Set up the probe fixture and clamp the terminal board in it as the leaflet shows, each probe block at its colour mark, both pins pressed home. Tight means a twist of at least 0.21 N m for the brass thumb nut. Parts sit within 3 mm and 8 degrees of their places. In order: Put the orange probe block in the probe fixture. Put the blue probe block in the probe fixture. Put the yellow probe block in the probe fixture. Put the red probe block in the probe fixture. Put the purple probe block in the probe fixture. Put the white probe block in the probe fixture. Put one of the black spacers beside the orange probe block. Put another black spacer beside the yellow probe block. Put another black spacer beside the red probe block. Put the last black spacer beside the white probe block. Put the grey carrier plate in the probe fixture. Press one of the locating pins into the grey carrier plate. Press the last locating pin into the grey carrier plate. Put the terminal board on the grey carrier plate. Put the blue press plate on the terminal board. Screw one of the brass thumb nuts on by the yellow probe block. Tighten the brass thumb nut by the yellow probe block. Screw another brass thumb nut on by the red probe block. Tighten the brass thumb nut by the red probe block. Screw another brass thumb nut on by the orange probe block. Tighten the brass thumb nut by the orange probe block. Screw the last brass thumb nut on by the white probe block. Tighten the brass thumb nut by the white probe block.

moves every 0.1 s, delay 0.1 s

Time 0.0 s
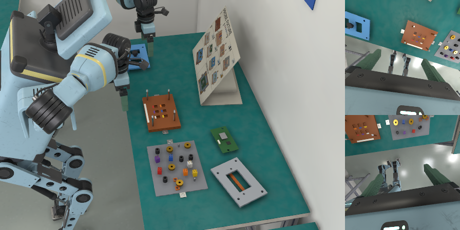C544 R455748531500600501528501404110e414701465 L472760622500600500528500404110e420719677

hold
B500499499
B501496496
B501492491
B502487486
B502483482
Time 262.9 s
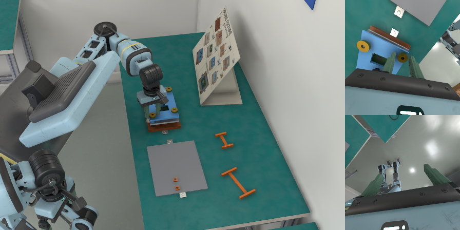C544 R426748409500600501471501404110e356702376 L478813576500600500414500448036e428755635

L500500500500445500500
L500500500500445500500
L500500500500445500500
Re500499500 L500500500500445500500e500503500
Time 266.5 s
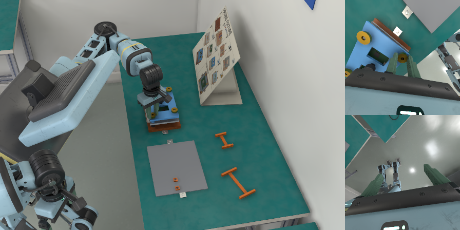C544 R426748409500600501471501404110e356701376 L478813576500600500416500446025e429755635

L500499500500553500500
L500499500500553500500
L500499500500552500500
L500499500500552500500
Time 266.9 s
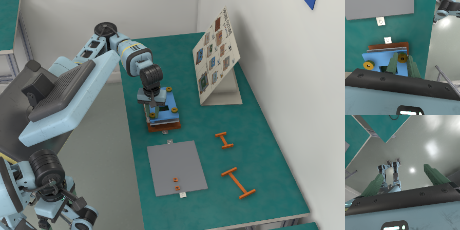C544 R426748409500600501471501404110e356701376 L478813576500600500402500522025e429756635

L500499500500553500500
L500499500500553500500
L500499500500552500500
L500499500500552500500
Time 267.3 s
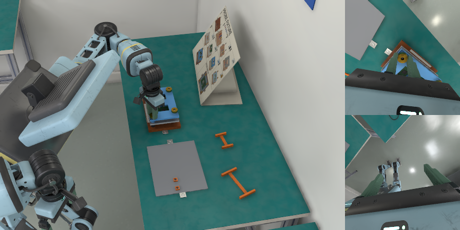C544 R426748409500600501471501404110e356701376 L478813576500600500447499585025e429755635

L500499500500553500500
L500499500500553500500
L500499500500553500500e500503501
L500499500500552500500
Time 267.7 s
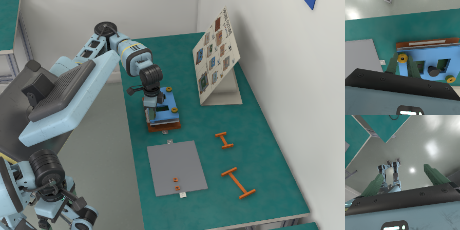C544 R426748409500600501471501404110e356701376 L478813576500600501522499598025e429755635

L500499500500541500500
L500499500500520500500
hold
hold
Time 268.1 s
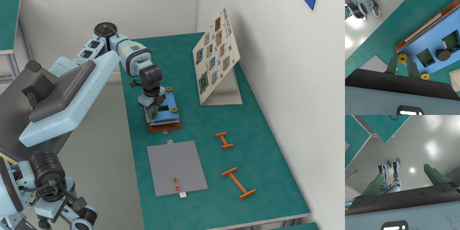C544 R426748409500600501471501404110e356702376 L478813576500600501564499577025e429756635

L500499500500500500511
hold
hold
hold
L500500500500496500500
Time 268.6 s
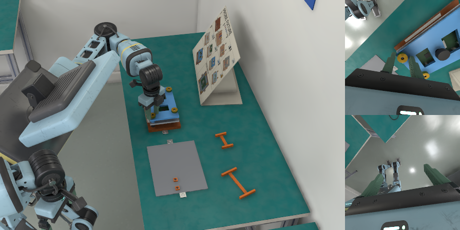C544 R426748409500600501471501404110e356701376 L478813576500600501564499577036e429756635

L500500500500477500500
L500500500500457500500
L500500500499447500500
L500500500500445500500
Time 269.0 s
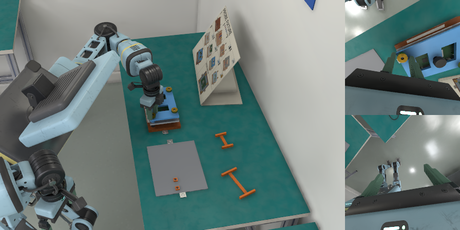C544 R426748409500600501471501404110e356702376 L478813576500600501536499593036e429756635

L500500500500445500500
L500500500500445500500
L500500500500445500500
L500500500500445500500
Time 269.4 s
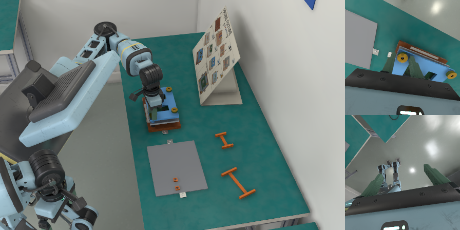C544 R426748409500600501471501404110e356702376 L478813576500600500456500590036e428755635

L500500500500445500500
L500500500500445500500e501503501
L500500500500445500500
L500500500500445500500
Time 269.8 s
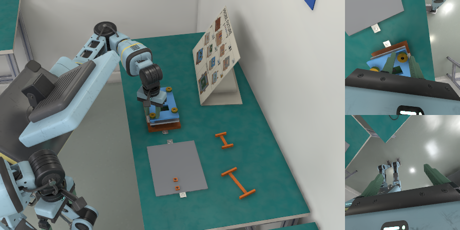C544 R426748409500600501471501404110e356701376 L478813576500600500404500528036e428755635

L499501500500445500500
L500500500500445500500
L500500500500445500500
L500500500500445500500
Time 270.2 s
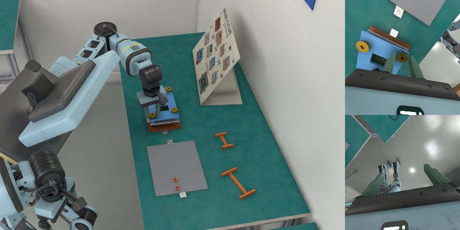C544 R426748409500600501471501404110e356701376 L478813576500600500414500449036e428755635

L500500500500445500500
L500500500500445500500
L500500500500445500500
L500500500499445500500
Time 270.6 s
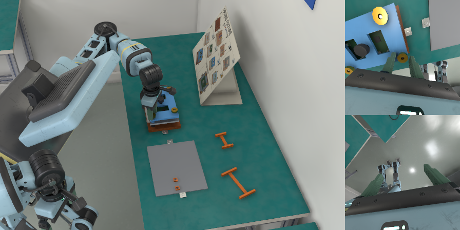C544 R426748409500600501471501404110e356701376 L478813576500600501479501402036e429755635

L500500500499445500500e500503501
L500500500500445500500
L501500500500445500500
L500500500500445500500
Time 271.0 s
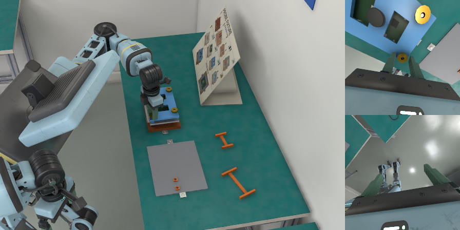C544 R426748409500600501471501404110e356701376 L478813576500600500558500418036e428756635

L500500500500445500500
L500500500500447500500
L500500500500460500500
L500501500500475500500
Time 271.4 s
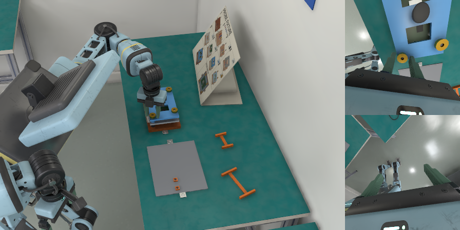C544 R426748409500600501471501404110e356701376 L478813576500600500599500486036e429756635

L500501500500488500500
L500500500500496500500
hold
L500500500500500500464
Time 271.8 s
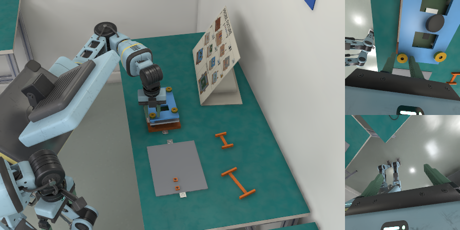C544 R426748409500600501471501404110e356701376 L478814576500600500600500509036e429755635

hold
hold
hold
L500500500500504500500
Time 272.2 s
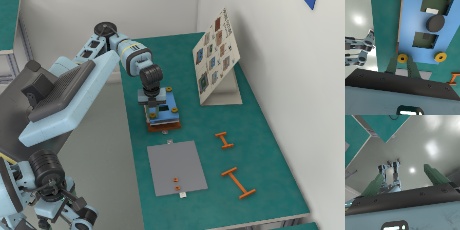C544 R426748409500600501471501404110e356701376 L478813576500600500600500510025e429756635

L500500500500523500500
L500500500500544500500
L500500500500553500500
L500500500500555500500
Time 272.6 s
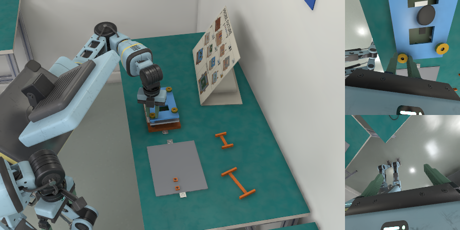C544 R426748409500600501471501404110e356701376 L478814576500600500597500476025e429755635

L500500500500555500500
L500500500500555500500
L500500500500555500500e500503501
L500500500500555500500
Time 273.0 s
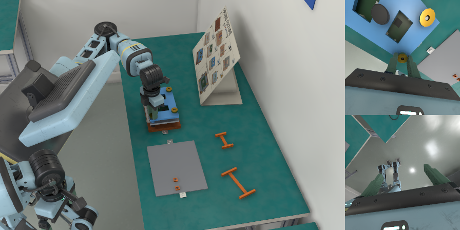C544 R426748409500600501471501404110e356701376 L478814576500600501549501413025e429755635

L500500500500556500500
L500500500500556500500
L500500500500555500500
L500500500500555500500
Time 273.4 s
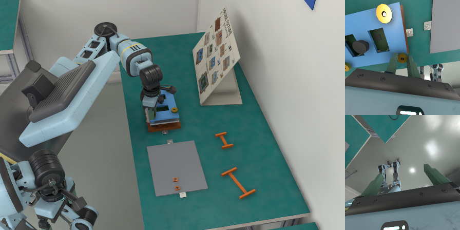C544 R426748409500600501471501404110e356702376 L478814576500600501469501405025e429756635

L500500500500555500500
L500499500500555500500
L500499501500555500500
L500499501500555500500
